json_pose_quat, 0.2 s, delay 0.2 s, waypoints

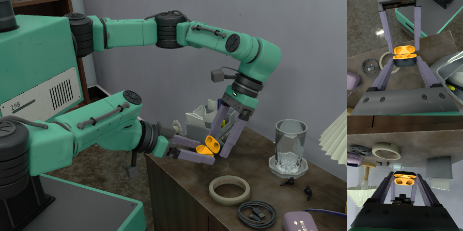R 432 143 90, 57 65 -50, -74 67 1, 63. L 460 174 97, -33 -37 -87, -74 67 0, 62. Camera 728 -545 573, -41 79 -46, 90 44 -7
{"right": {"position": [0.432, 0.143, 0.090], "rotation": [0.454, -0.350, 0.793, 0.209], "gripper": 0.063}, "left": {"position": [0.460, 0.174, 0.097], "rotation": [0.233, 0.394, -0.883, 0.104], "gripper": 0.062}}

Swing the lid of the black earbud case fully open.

{"right": {"position": [0.433, 0.143, 0.086], "rotation": [0.455, -0.348, 0.795, 0.200], "gripper": 0.060}, "left": {"position": [0.460, 0.173, 0.098], "rotation": [0.233, 0.390, -0.885, 0.101], "gripper": 0.052}}
